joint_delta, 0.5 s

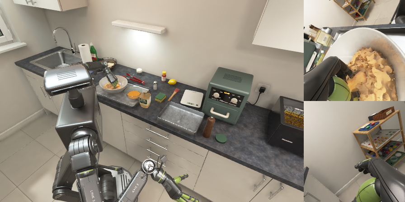R joints 9 60 -20 128 -8 -89 152, 486 -420 111, 90 -4 -43, -4 -100 0, 96, tips 15 -12 123, 21 106 124, 4 106 126, -13 107 121, -27 101 104. L joints 82 112 -102 71 140 -80 -126, 197 639 26, 22 8 -97, -36 93 -1, 11, tips 13 -27 124, 15 -63 125, 7 -44 63, -10 -41 57, -22 -41 52. Torso joints 445. Base. Camera 223 -700 911, 19 75 -63, 97 -24 1

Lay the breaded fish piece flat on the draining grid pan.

R500500500499500501500500t500499500i500500500m500500500r500499500l499503498 L436499615498452371620489t503493499i501504499m499499501r500498500l501500500 B500500500
